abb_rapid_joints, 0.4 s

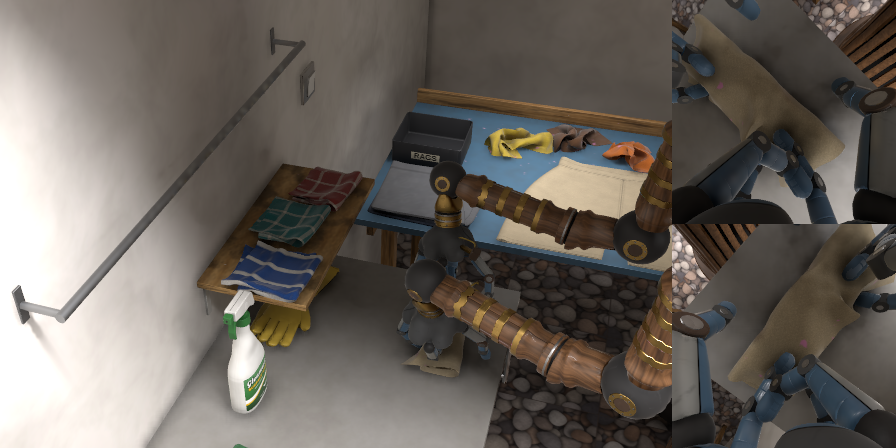R joints -24 2 35 96 14 -107 -6, 512 -240 938, -12 27 -95, 99 0 -13, 123, tips 0 -97 179, -25 0 113, 0 45 179, 8 -1 164. L joints -81 7 59 92 16 -90 23, 495 -88 933, -6 -37 -93, -100 0 7, 122, tips 0 97 179, -26 0 113, 0 -45 179, 8 0 163. Torso joints 666. Base. Camera 279 1205 2206, 27 -76 -59, -95 -32 -1
T_ROB_R: MoveAbsJ [-24.5,2.1,34.7,95.6,13.7,-106.7,-6.1], vmax, fine, tool0;
T_ROB_R: g_MoveTo 122.6;
T_ROB_R: Set_thumb [0.0,-97.4,179.3];
T_ROB_R: Set_index [-25.2,0.0,113.1];
T_ROB_R: Set_middle [0.3,44.8,178.9];
T_ROB_R: Set_ring [7.9,-0.6,164.0];
T_ROB_L: MoveAbsJ [-80.7,6.6,58.7,91.6,16.1,-90.0,23.2], vmax, fine, tool0;
T_ROB_L: g_MoveTo 122.1;
T_ROB_L: Set_thumb [0.0,97.2,179.1];
T_ROB_L: Set_index [-25.7,0.0,113.3];
T_ROB_L: Set_middle [0.1,-44.5,178.8];
T_ROB_L: Set_ring [7.6,0.4,163.5];
Set_torso [665.6];
Set_base [0.0,0.0,0.0];

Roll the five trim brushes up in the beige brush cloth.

T_ROB_R: MoveAbsJ [-24.5,2.0,34.7,95.6,13.6,-106.6,-6.1], vmax, fine, tool0;
T_ROB_R: g_MoveTo 122.7;
T_ROB_R: Set_thumb [0.0,-97.6,179.3];
T_ROB_R: Set_index [-25.9,0.0,113.9];
T_ROB_R: Set_middle [0.3,44.5,178.9];
T_ROB_R: Set_ring [7.5,-0.3,164.3];
T_ROB_L: MoveAbsJ [-80.7,6.6,58.7,91.5,16.1,-90.0,23.2], vmax, fine, tool0;
T_ROB_L: Set_thumb [0.0,96.8,179.1];
T_ROB_L: Set_index [-26.1,0.0,113.4];
T_ROB_L: Set_middle [0.2,-44.3,178.9];
T_ROB_L: Set_ring [6.8,0.2,164.8];
